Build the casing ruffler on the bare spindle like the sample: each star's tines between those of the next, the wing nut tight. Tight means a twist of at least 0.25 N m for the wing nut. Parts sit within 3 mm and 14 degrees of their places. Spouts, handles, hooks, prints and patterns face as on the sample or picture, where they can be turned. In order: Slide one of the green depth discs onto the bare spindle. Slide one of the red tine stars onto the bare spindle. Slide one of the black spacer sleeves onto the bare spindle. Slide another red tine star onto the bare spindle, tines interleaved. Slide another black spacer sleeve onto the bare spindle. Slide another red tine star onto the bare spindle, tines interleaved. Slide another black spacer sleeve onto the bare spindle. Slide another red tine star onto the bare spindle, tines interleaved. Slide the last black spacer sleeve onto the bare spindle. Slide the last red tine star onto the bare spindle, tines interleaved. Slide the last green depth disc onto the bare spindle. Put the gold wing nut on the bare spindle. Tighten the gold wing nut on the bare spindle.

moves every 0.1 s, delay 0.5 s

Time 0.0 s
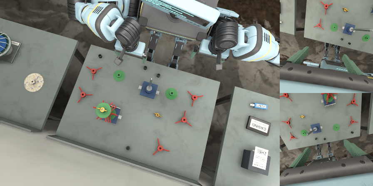C579 R489687328501600500404500528110e434662375 L571691328500600500404500529110e643666322

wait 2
R502500500500501499500
R504501501501502497500
R507502502501503494500
R510503503501504492500e495502504
R513503503502506490500e495501505
R516501504503508487500e494502505
R518500505504509485500e492504506
R520499506505511483500e491505506
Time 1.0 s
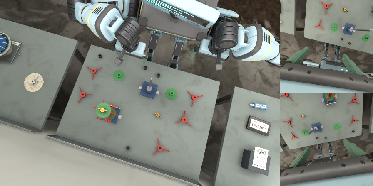C579 R490687329505600501405505531110e433663375 L571691328500600500404500529110e643666322

R522497506507513481500e490506506
R524493506509515479500e490506507
R525490506511516478500e489506509
R525485505513518476500e488507509
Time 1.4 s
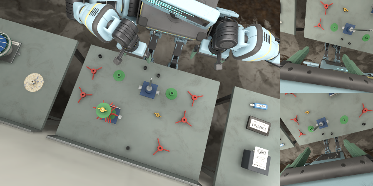C579 R497688330524597503411520542110e431664377 L571691328500600500404500529110e643666322

R524480504516519475500e488508509
R521476501519521474500e488509510
R517471498522522473500e487510511
R513467494525523471500e487510512
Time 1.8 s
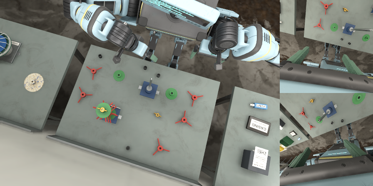C579 R509684333557582506436539566110e426666381 L571691328500600500404500529110e643666322

R508465489527523470500e487511513
R501464484530523470500e487512513
R493465479533523470500e487512513
R485468474535522469500e487512514
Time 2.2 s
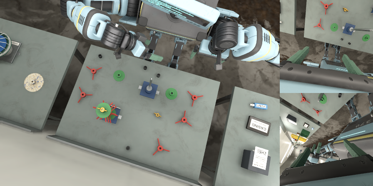C579 R517673333586551503478533592110e421670385 L571691328500600500404500529110e643666322

R477473469536522468500e488513514
R469479465538522467500e488514515
R462487464539521466500e489514516
R456497463540520466500
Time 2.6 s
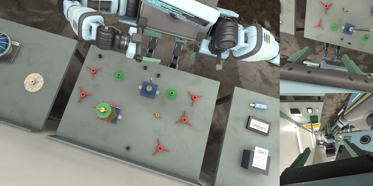C579 R517659326598515487514494599110e416674391 L571691328500600500404500529110e643666322

R453507465539519467500
R451517467539519466500
R450528471539518467500
R450537477538518468500
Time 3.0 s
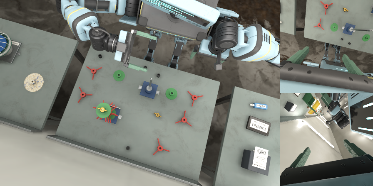C579 R504650312587484454524433570110e411680398 L571691328500600500404500529110e643666322

R453544483537518469500
R457550490536518470500
R461554497534518472500
R467555504532517474500
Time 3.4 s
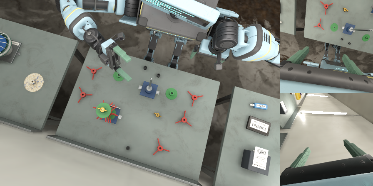C579 R482657298560482422492402516110e408685404 L571691328500600500404500529110e643666322

R472555509530516476500
R476554514529515478500
R481551518527514480500
R485546520525513482500
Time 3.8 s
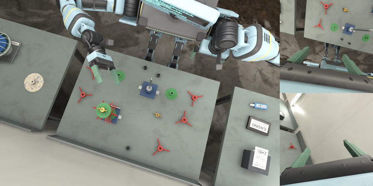C579 R463679294533507406446419475110e405691411 L571691328500600500404500529110e643666322

R490541522523512485500
R493537522520511487500e499503509
R495531521517510490500
R496525519515508492500
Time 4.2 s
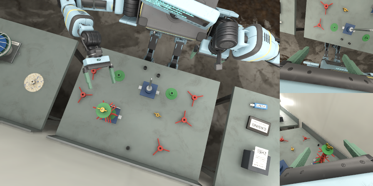C579 R452705301518542411414462465110e403696416 L571691328500600500404500529110e643666322

R497521517513506493500
R498516513510505495500
R499510509507503497500
R500505505504502498500
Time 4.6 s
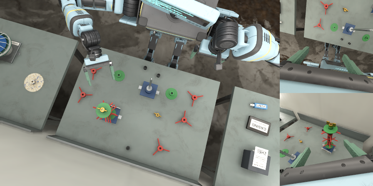C579 R449718310515560422405486472110e403698420 L571691328500600500404500529110e643666322

R500502502
hold
hold
hold
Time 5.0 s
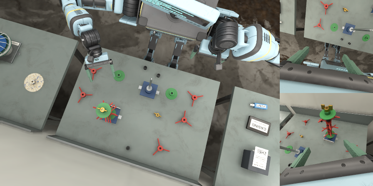C579 R448725316515570431403499478110e403700421 L571691328500600500404500529110e643666322

hold
L499501501501500501500
L497502503503499502500
L494503506505499504500
L492504509508498506500
L490505511510497507500
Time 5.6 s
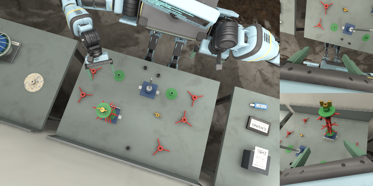C579 R448726316515571431402500479110e403700421 L571691328500600500404500529110e643666322

L488504513512497509500
L486502516515496510500
L485500518517495511500
L484498520520493512500
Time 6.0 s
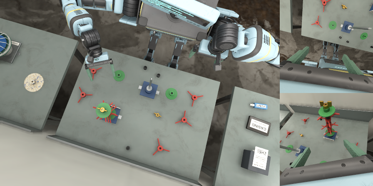C579 R448726316515571431402500479110e403700421 L568693331493599510404490527110e643668321

L483494521522492513500
L483489520525491513500e508523493
L482484519528489512500
L483479516531488511500
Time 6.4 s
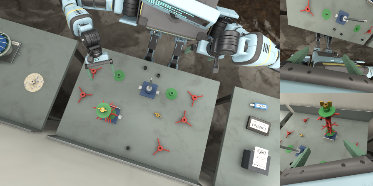C579 R448726316515571431402500479110e403700421 L563693337480594528405474518110e646673319

L484473511533486511500
L485469505535485510500
L486466497537484509500e512525500
L488464488540483508500e512528501
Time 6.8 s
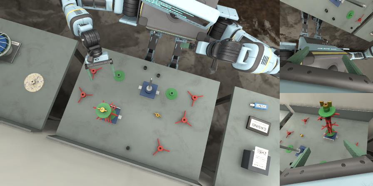C579 R448726316515571431402500479110e403700421 L556689346458572555411456491110e649682317

L491464478543483506500
L494466469544483504500
L497467462545484503500
L499469458547485502500
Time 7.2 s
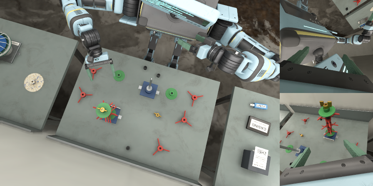C579 R448726316515571431402500479110e403700421 L549676349437531571424461449110e654692316

L501473455548487501500
L504479452549489500500
L505489449550490499500
L507500448550491498500
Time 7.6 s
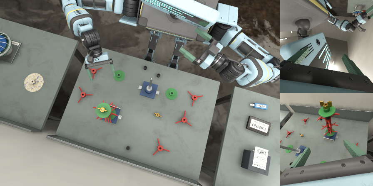C579 R448726316515571431402500479110e403700421 L546661336419483557442504418110e660702319

L508512450549492497500
L508522453549492496500
L509531458548492496500
L510539464547493495500e508509509
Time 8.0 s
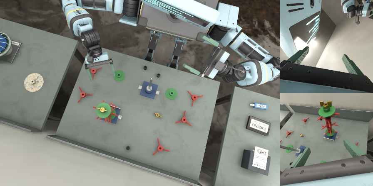C579 R448726316515571431402500479110e403700421 L547652315411457518457562435110e664707322

L510546472546494494500
L510550480544494494500
L511553488542493493500e507504509
L512553497539494492500e506507508
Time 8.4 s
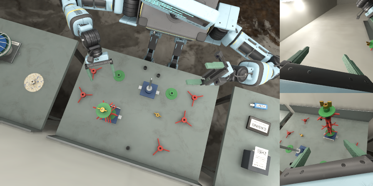C579 R448726316515571431402500479110e403700421 L550661295409466477467594491110e668711326

L513552504537495492500e506503509
L513550510535495492500e505502508
L513546514532495491500e506503507
L514541517529496491500e503500506
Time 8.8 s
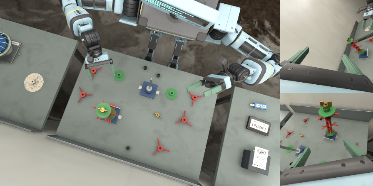C579 R448726316515571431402500479110e403700421 L555685286411504455476579556110e672713330

L514536520526497491500e503499506
L513532521524497491500e504500505
L512527521521497492500e503501504
L511523519518498493500e502503503
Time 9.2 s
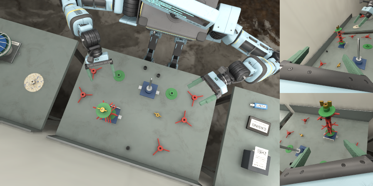C579 R448726316515571431402500479110e403700421 L560704289416535458479550584110e675715334

L511518517515499494500
L509514515512499494500
L507511512509499495500
L505507509506499497500
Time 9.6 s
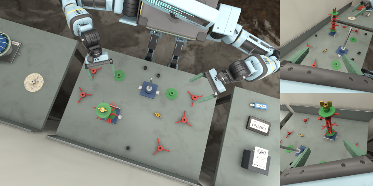C579 R448726316515571431402500479110e403700421 L566718298424558472479519596110e676715336

L503504505504500498500
hold
L500500500500500500500
hold
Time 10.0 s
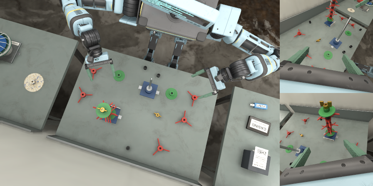C579 R448726316515571431402500479110e403700421 L571725305430570483478502598110e677715338

L500500500
hold
L500494499500499499500
L501486499501498498500
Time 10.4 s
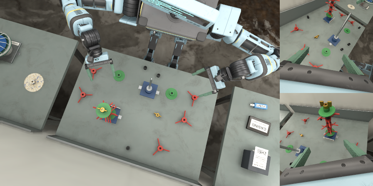C579 R448726316515571431402500479110e403700421 L571726306431571484478500598110e677715338

L502478499501500497500
L501473500
L500474501500501500500
L499480501499501502500
